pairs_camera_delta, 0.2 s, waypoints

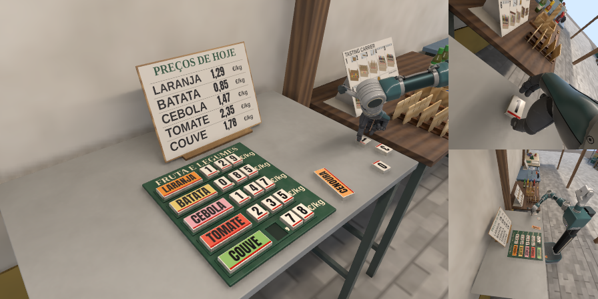R 502 -55 1173, -4 81 58, 74 -37 56, 54, tips 15 13 124, 24 81 125, 7 81 125, -10 40 66, -21 40 59. Base. Camera 1536, 3 -82 -58

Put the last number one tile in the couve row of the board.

position x=+1 y=+16 z=+9 grip=-3 thumb thumb_x=+0 thumb_y=+3 thumb_z=+0 index index_x=+0 index_y=-3 index_z=+0 middle middle_x=+0 middle_y=-3 middle_z=+0 ring ring_x=+0 ring_y=+0 ring_z=-1 little little_x=-1 little_y=+0 little_z=+0 | base forward=+0 left=+0 turn_left=+0.0
